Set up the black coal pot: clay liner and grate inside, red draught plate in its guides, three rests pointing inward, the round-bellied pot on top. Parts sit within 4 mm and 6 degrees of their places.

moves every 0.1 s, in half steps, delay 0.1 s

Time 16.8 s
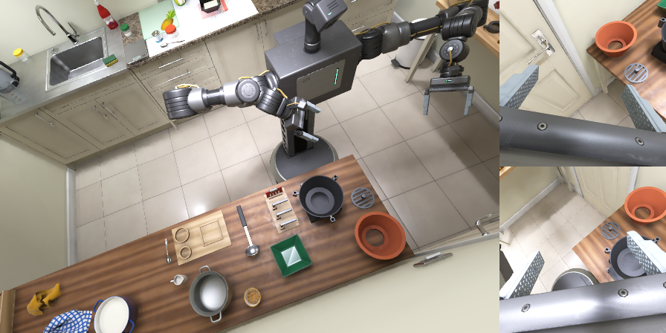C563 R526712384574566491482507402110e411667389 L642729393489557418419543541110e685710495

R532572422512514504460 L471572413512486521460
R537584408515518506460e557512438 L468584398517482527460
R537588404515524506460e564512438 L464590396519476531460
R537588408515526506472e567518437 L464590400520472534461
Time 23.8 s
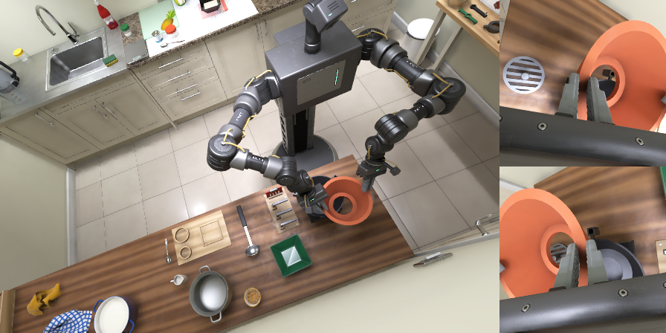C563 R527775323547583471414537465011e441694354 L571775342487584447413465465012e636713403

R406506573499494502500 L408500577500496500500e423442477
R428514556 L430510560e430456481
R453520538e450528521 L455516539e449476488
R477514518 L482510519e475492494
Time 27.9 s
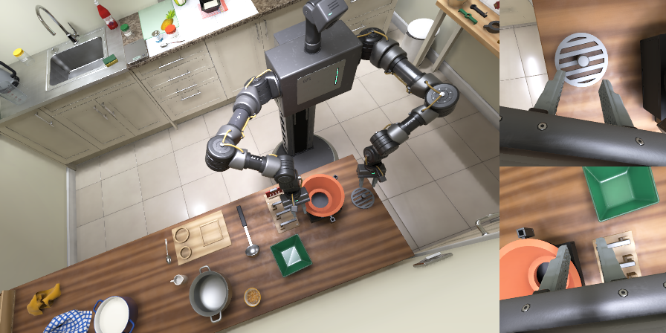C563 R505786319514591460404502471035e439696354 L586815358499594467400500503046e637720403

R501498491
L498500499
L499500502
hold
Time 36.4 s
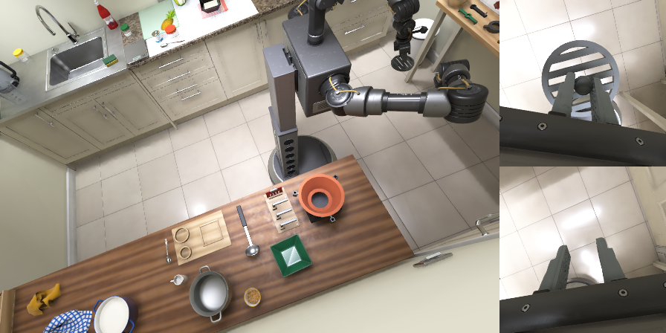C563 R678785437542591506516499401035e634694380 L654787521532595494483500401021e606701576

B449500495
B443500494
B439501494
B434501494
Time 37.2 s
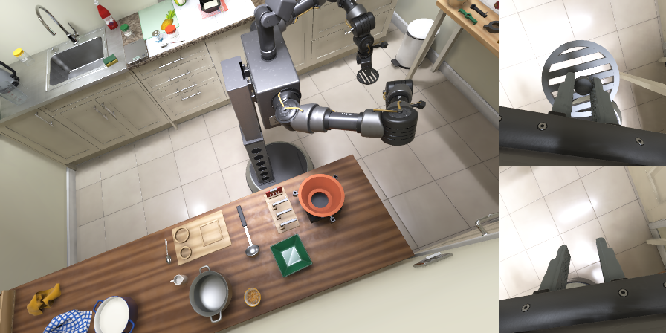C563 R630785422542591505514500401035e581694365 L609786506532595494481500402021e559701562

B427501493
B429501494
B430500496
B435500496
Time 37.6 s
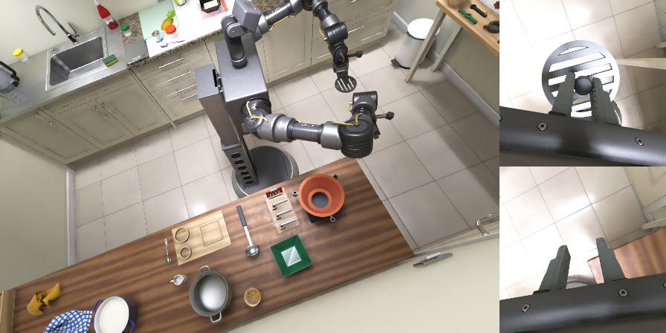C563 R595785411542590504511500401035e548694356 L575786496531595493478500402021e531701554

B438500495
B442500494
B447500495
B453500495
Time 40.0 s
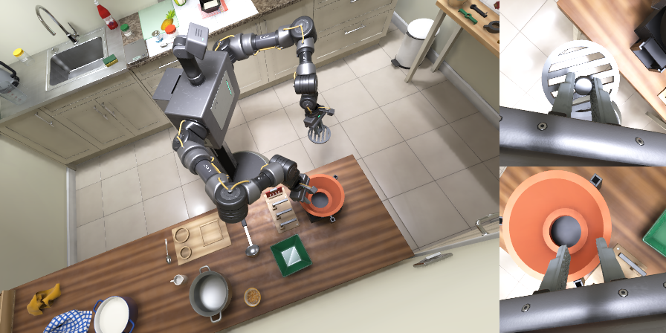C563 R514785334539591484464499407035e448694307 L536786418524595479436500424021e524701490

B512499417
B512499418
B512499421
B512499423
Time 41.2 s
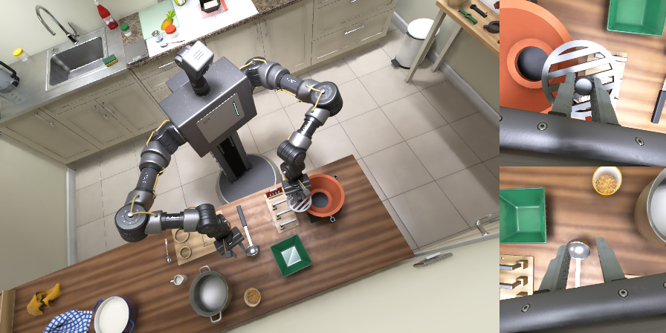C563 R437785280523591465417499444035e368694296 L504786336508595469403500475021e535701402

R502498504 B502500486
R503498502 L502496504
hold
hold
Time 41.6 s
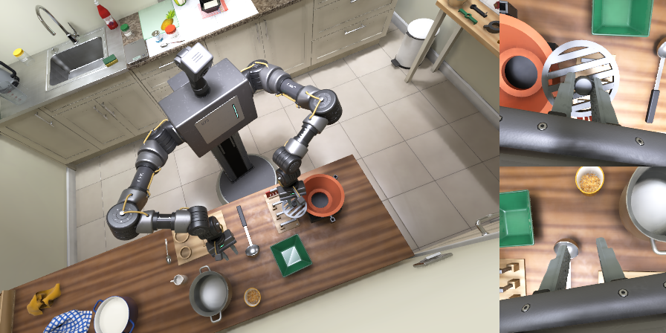C563 R430785278521591464414499448035e362694298 L499786331507595469402500479021e534701395

hold
hold
L532494518500494500500
L568492539500488500500
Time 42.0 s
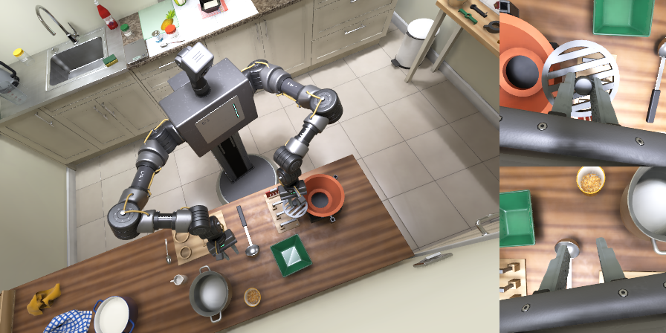C563 R431785278521591463414499448035e362694298 L500786331507595468402500479021e534701396

L602492561502478501500
L613500572502472501500
L604524567502470501500
L582550554501474498500e543530550
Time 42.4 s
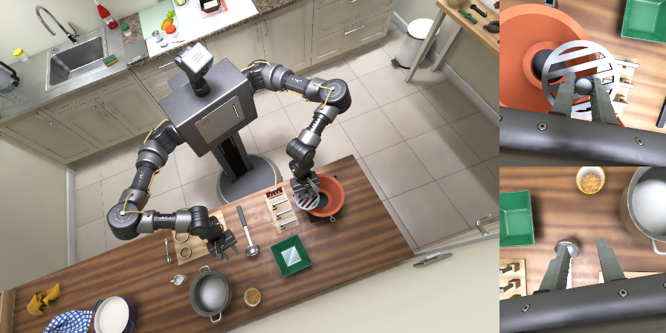C563 R431785278521591463414499448035e362694298 L517786341510595470406499467021e545701407

L545562530501484498500e524536525
L516556512500492500500e509536504
L502532501e501522496
L499510502
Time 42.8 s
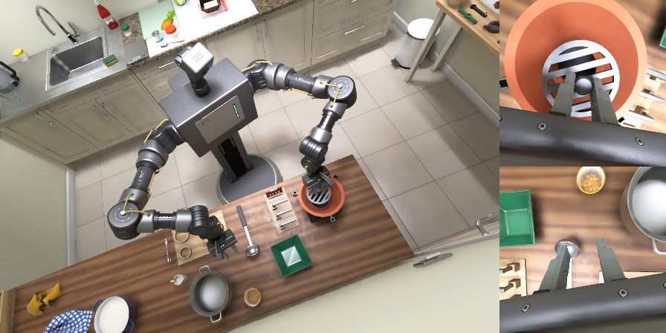C563 R431785278521591463414499448035e362694298 L528797348514595472411500455021e551708414

hold
hold
hold
L509480491501500498500
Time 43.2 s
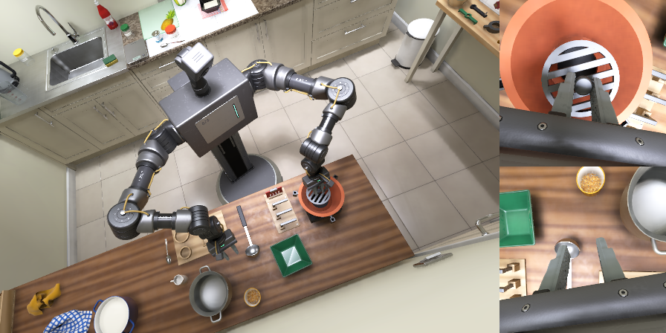C563 R431785278521591463414499448035e362694298 L528798348514595472411499455021e551709414

L516470484
L515484486
L506512495
L503518500
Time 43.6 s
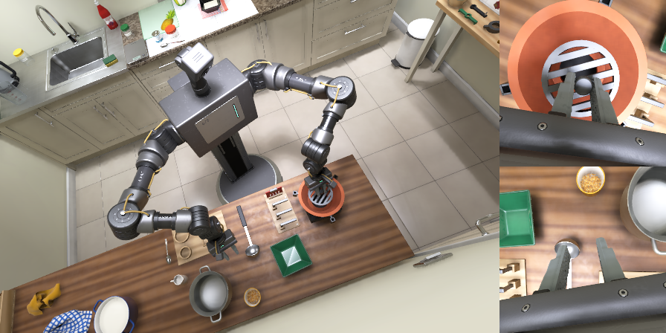C563 R431785278521591463414499448035e362694298 L531795346514595473411500455021e550707413

hold
hold
hold
hold
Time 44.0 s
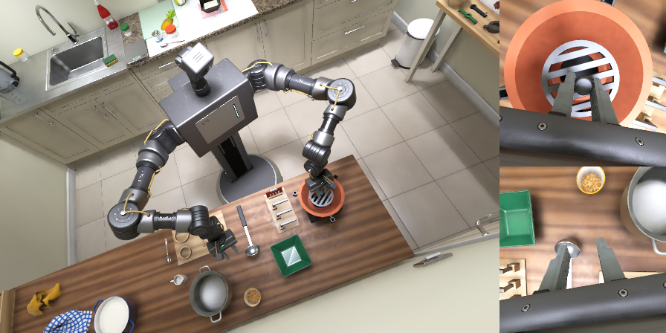C563 R431785278521591463414499448035e362694298 L531798346514595473411500455021e550709413

hold
hold
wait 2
L499514502
L499534502498498499500
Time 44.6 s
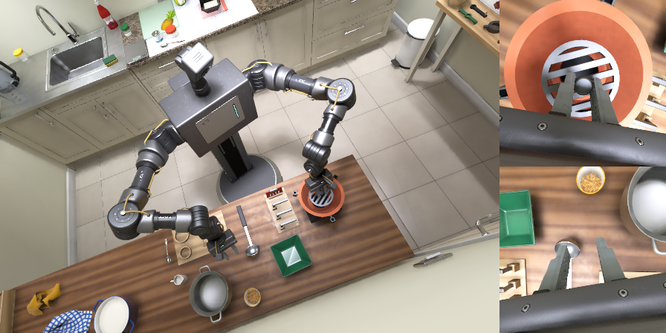C563 R431785278521591463414499448035e362694298 L531798346514595473411500455021e550709413

L499552502
L500554500
L500552500
L499544502
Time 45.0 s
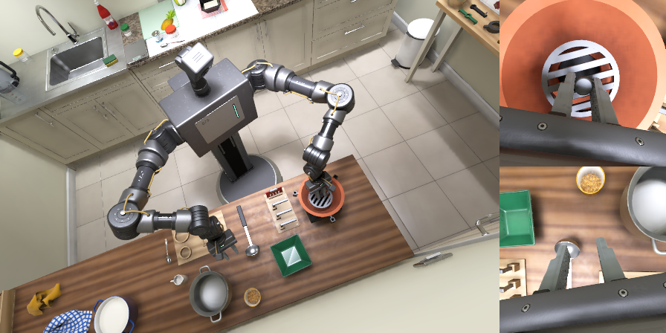C563 R431785278521591463414499448035e362694298 L531807346515595472411500454021e550715412

L499532502
L498524503
L500512500
L500508500
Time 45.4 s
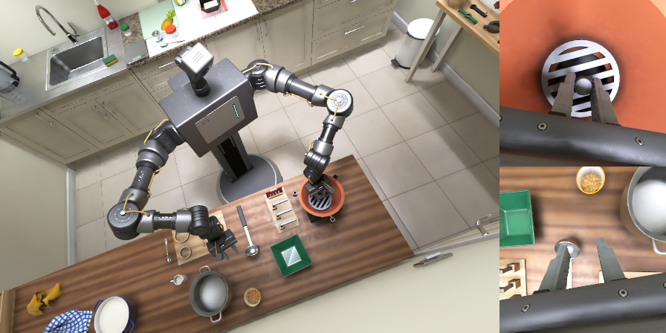C563 R431785278521591463414499448035e362694298 L531815346515595472411500454021e550721411

hold
hold
L499500502500500500519
hold
hold
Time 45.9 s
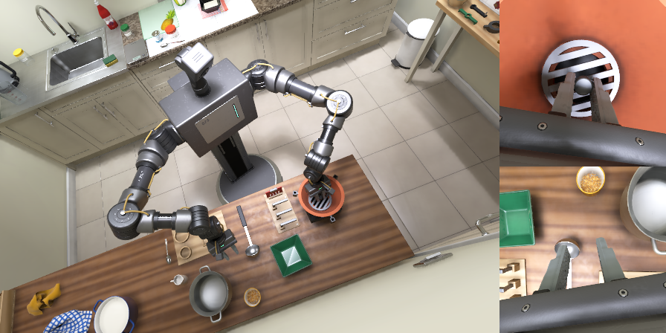C563 R431785278521591463414499448035e362694298 L531816346515595472411500454021e550722411

hold
hold
hold
L500496500
L500470500
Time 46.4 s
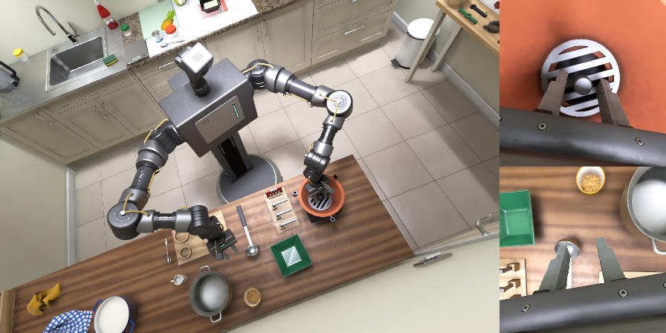C563 R431785278521591463414499448035e362694298 L531816346515595472411500454040e550722411

L499436502500500500540e500448503
L490398503500502500540
L473380510500502500540
L439394523498504499540
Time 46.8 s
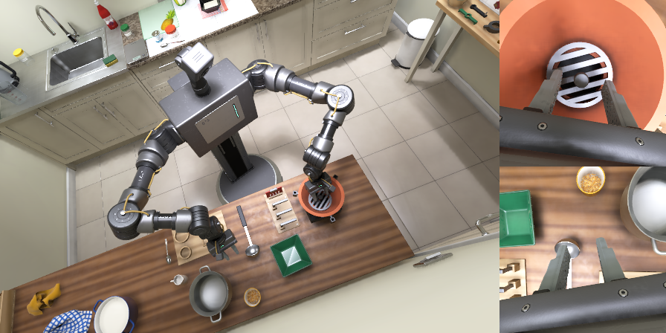C563 R431785278521591463414499448035e362694298 L531805346515595472411500454060e550713412

L404428537497506498536
L381472545494508498500
L372502548494508498500e452478443
L368518550494508498500e424468421
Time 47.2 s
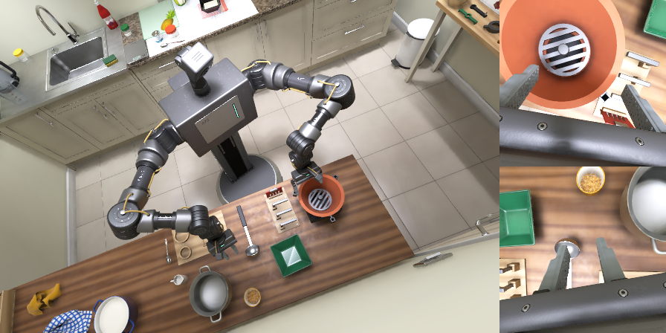C563 R431785278521591463414499448035e362694298 L517790351515594469410500457110e547702410

L368522550494508498500e403472406
L367526552494508498500e374472395
L372532551494508498500e351486393
L392552543497508498500e352518404
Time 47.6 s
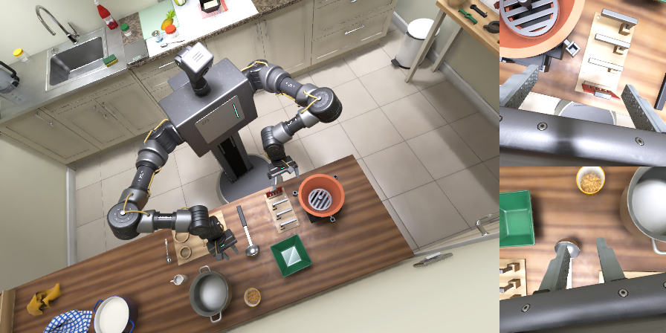C563 R431785278521591463414499448035e362694298 L488794362515592463407500462110e529697392

L418568532497506498500
L457570511
L489560495497502500500
L504536491
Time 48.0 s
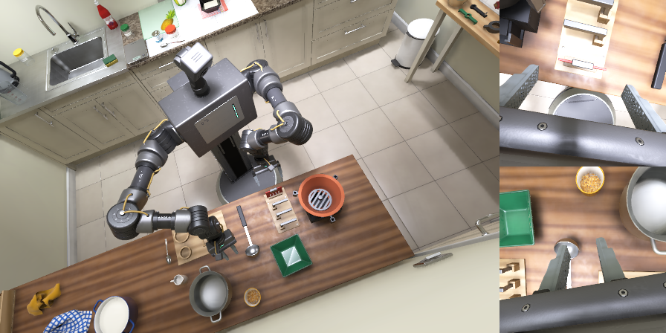C563 R431785278521591463414499448035e362694298 L471806368515591460406501467110e504705376

hold
L500500500
hold
hold
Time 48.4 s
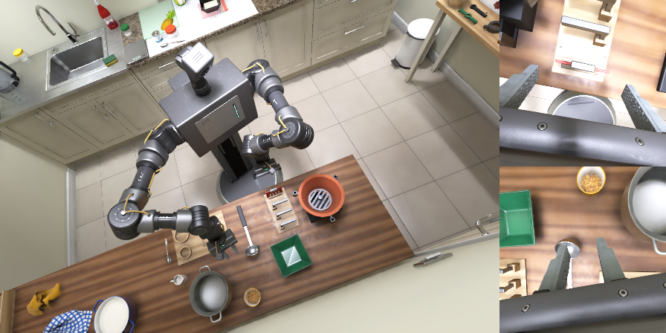C563 R431785278521591463414499448035e362694298 L472810367514590459406500467110e505710376

hold
hold
L503500500
L501500498
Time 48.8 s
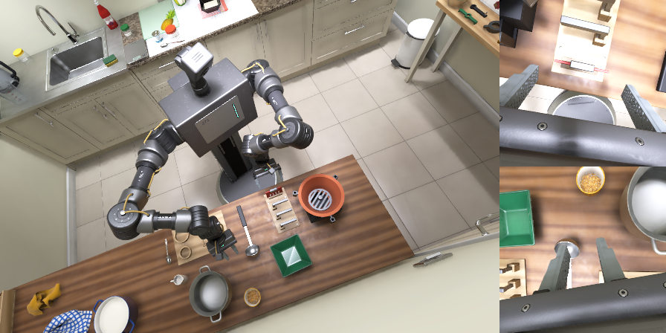C563 R431785278521591463414499448035e362694298 L472810367514590459406500467110e506710376

hold
hold
hold
L504522491
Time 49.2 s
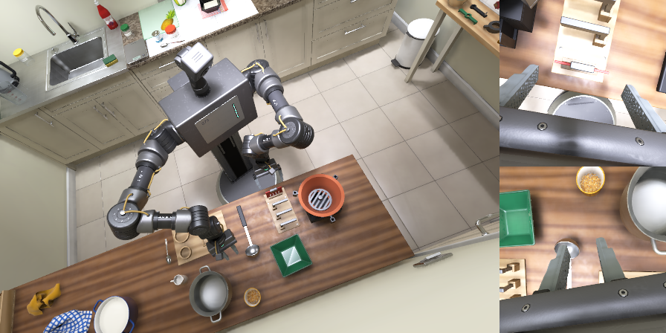C563 R431785278521591463414499448035e362694298 L472810367514590459406500467110e506710376

L507544483
L510554480
L510550480
L507540483
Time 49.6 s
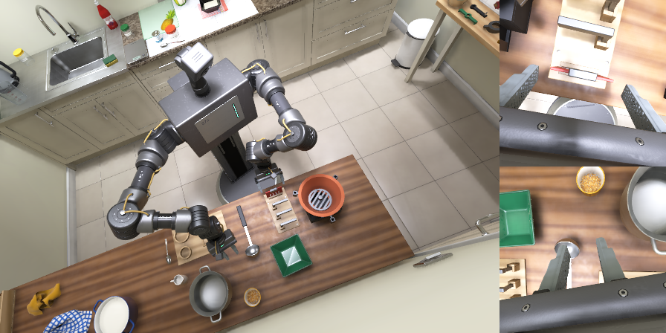C563 R431785278521591463414499448035e362694298 L473818364514590460406500467110e509717377

L505530486
L503516492
hold
hold
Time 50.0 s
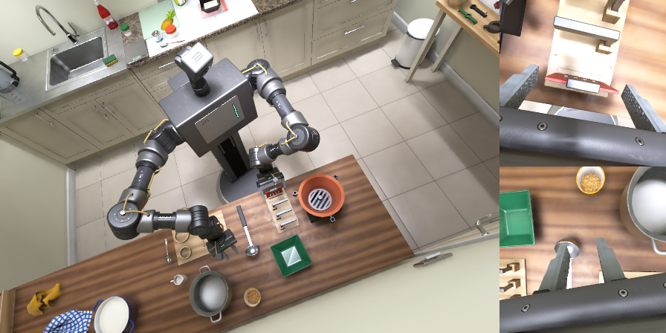C563 R431785278521591463414499448035e362694298 L474824361514590459406500467110e513724378

hold
hold
L499500502
L497500500
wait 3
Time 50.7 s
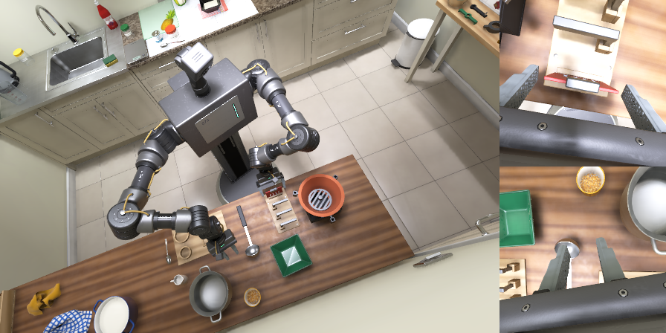C563 R431785278521591463414499448035e362694298 L474824361514590459406500467110e512724378

L499498502500500500460
L499498502500500500460
L500500500500500500460
hold
L502500501
hold
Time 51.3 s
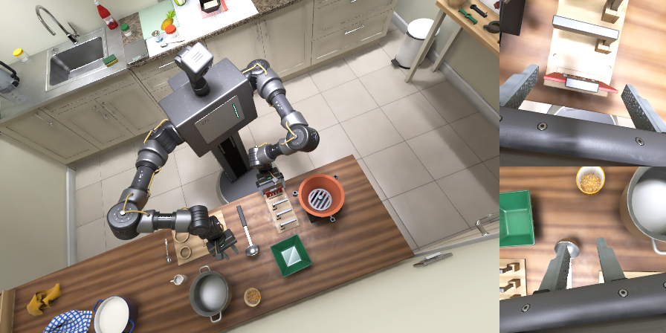C563 R431785278521591463414499448035e362694298 L474824361514590459406500467110e512724378

L500500500500500500460
L500500500500500500460
L500496500500500500490
L499482502500500500490e495478494
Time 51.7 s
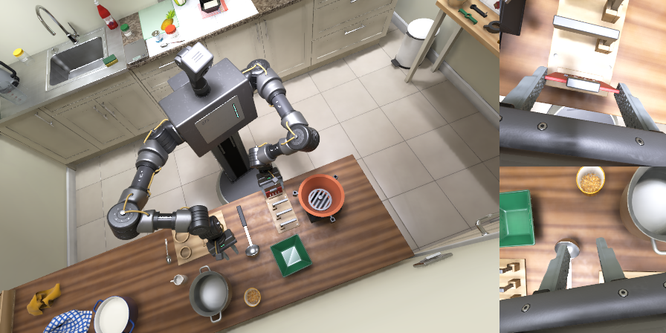C563 R431785278521591463414499448035e362694298 L474824361514590459406500467089e512724378

L499460502500500500490e490456493
L499436502
L499422502
L499426502
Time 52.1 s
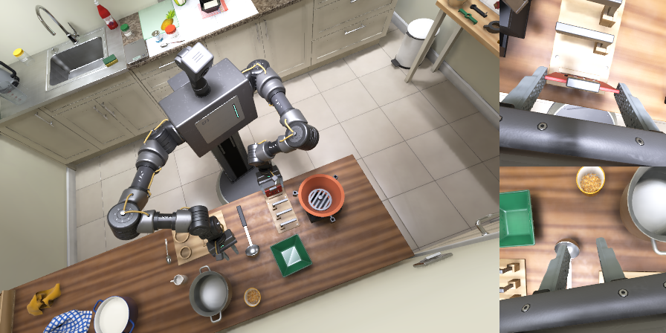C563 R431785278521591463414499448035e362694298 L474817362514590460406500467089e511717378

L500442500
L500466500
hold
hold
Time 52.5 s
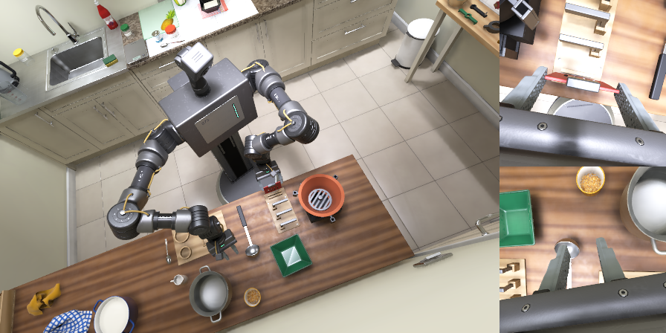C563 R431785278521591463414499448035e362694298 L474805362514590460406500467089e511705379

hold
hold
L531500512
L566498525502500501500
L599498537503500502500
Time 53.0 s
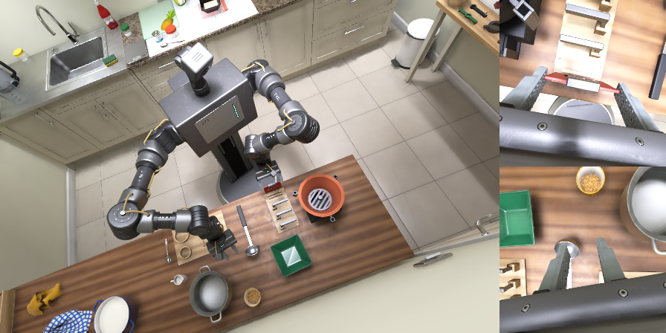C563 R431785278521591463414499448035e362694298 L475805362514590460406500467089e513705380

L616498544506500502500e634502598
L625500548506500502500e639506622
L627500547506500502500e634508643
L620502539e618516651
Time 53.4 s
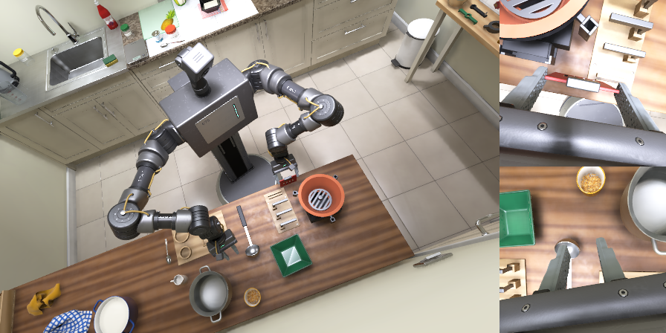C563 R431785278521591463414499448035e362694298 L497805370513592463406500467089e538706398

L611510531504500501500e590520639
L582518510
L549524493
L521518488
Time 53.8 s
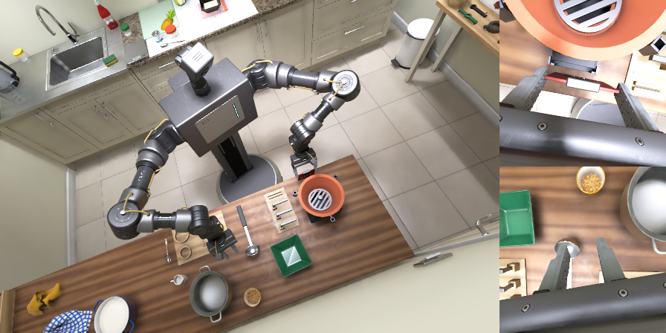C563 R431785279521591463414499448035e362694298 L518806376512593465406500467089e557710424

hold
hold
hold
hold
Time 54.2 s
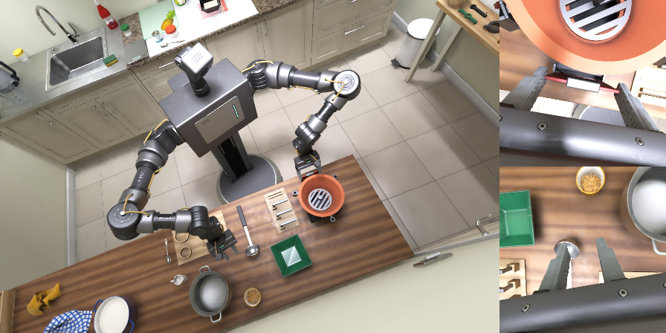C563 R431785278521591464414499448035e362694298 L521809374512593465406500467089e558712426

hold
L501504496
L501506491
L501508491
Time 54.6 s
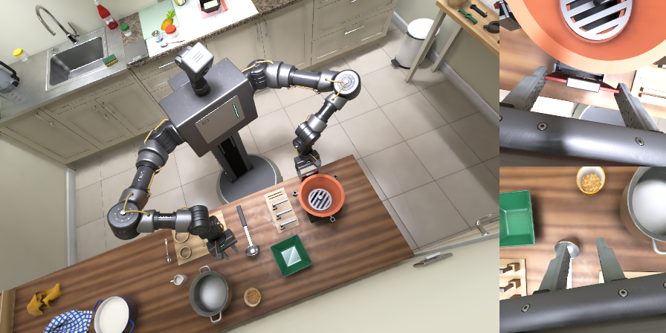C563 R431785278521591463414499448035e362694298 L521809374512593465406500467089e558712426

L503508492
L502510497
L501512498
L500516500
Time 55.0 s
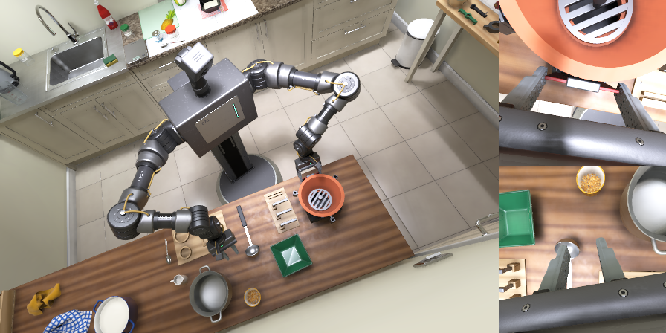C563 R431785278521591463414499448035e362694298 L522811373512593465406500467089e558714425

L499518502
L499512502
hold
hold
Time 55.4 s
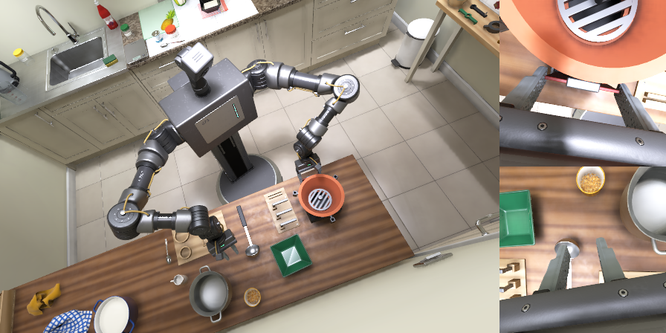C563 R431785278521591463414499448035e362694298 L522814373512593465406500467089e558717425

hold
L500510500
L500524500
L500532500497500500500
L501532498
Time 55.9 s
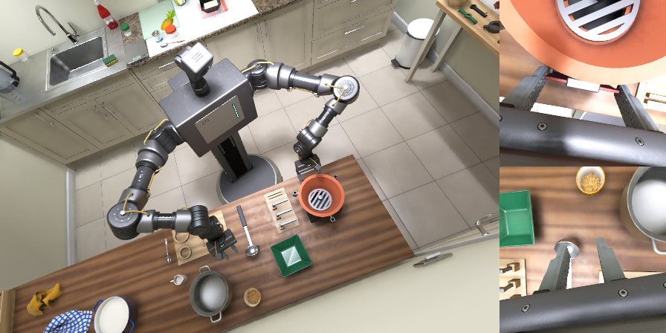C563 R431785278521591463414499448035e362694298 L521817373512593465406500467089e558719425

L502530501
L499526502500500500500
L500518500
L498512499
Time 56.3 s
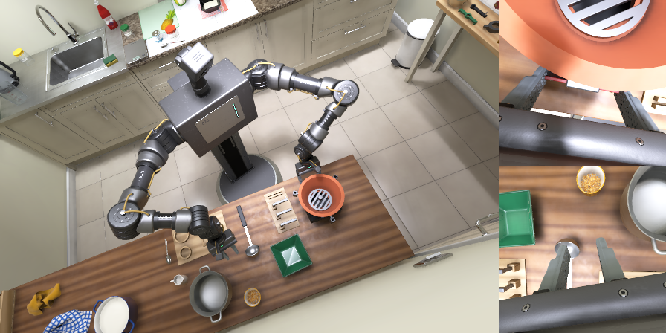C563 R431785278521591463414499448035e362694298 L522823373512593464406500467089e558725426

L500506500
L500504500500500500519
hold
hold
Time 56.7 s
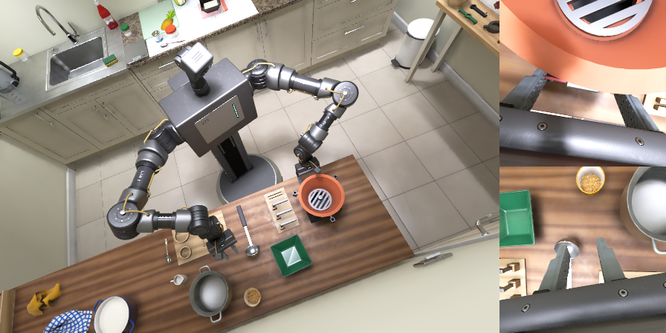C563 R431785278521591463414499448035e362694298 L522824373512593464406500467089e558726426

hold
hold
L499498502
L499494504
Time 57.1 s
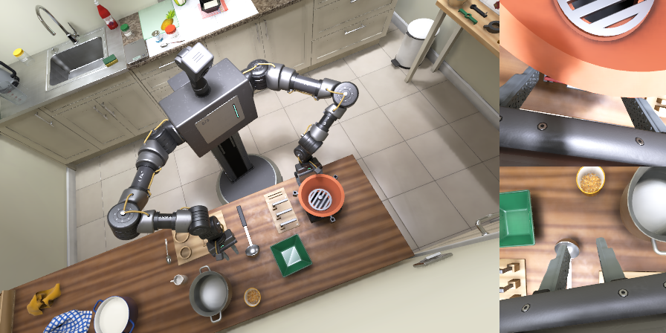C563 R431785278521591463414499448035e362694298 L522825372512593464406500467108e558726426

L497472510e504472501
L493444520502502501460e504448505
L489408526503510500460e503420512
L484384526506522499460e502404521
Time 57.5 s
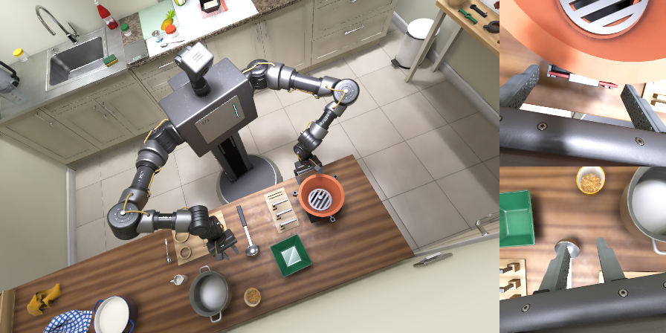C563 R431785278521591463414499448035e362694298 L521819374512593465405500467108e558721426

L474380501510538497500e491396509
L461396469512550497460e479406485
L439434431514562498460e462440443
L422470407513568499468e452476416
